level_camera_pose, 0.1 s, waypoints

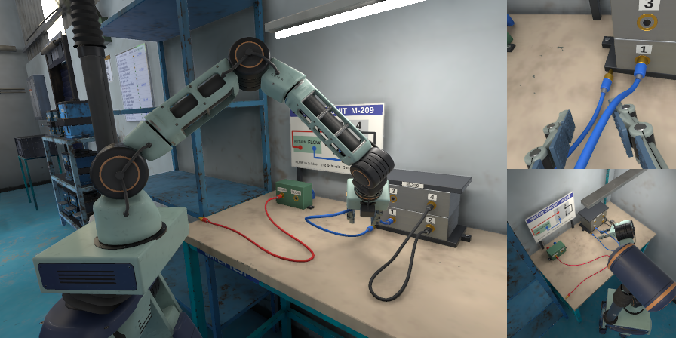R 298 344 792, 20 70 69, 96 1 -29, 46. Camera 426, -1 22 98, 100 6 0
R574586448520570569596501471046

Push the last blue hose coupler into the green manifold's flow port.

R574586448522570568596500470046
